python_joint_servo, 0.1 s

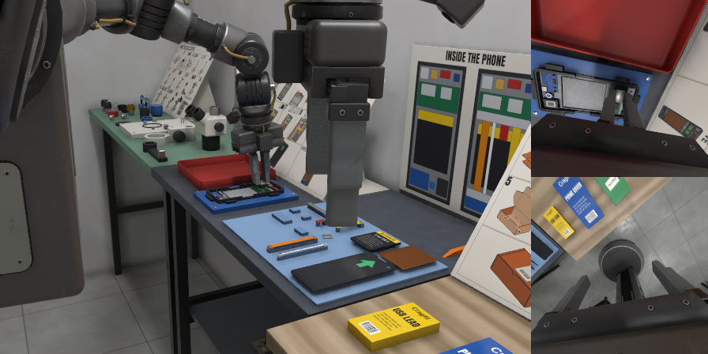R joints 161 5 -147 144 -16 23 -137, 318 -161 1061, 0 0 -100, -31 -95 0, 110. L joints 95 60 -121 73 -60 7 23, 533 577 818, 10 1 -99, 99 12 10, 14. Torso joints 701. Base. Camera 135 -508 1188, 34 89 -30, 94 -35 1
right.servo_j([2.817, 0.090, -2.557, 2.510, -0.272, 0.394, -2.389])
right.gripper.move(0.110)
left.servo_j([1.666, 1.042, -2.109, 1.282, -1.047, 0.130, 0.398])
left.gripper.move(0.014)
torso.move(0.701)
base.move(0.000, 0.000, 0.000)

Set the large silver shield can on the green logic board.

left.servo_j([1.651, 1.038, -2.108, 1.274, -1.035, 0.130, 0.397])
left.gripper.move(0.012)
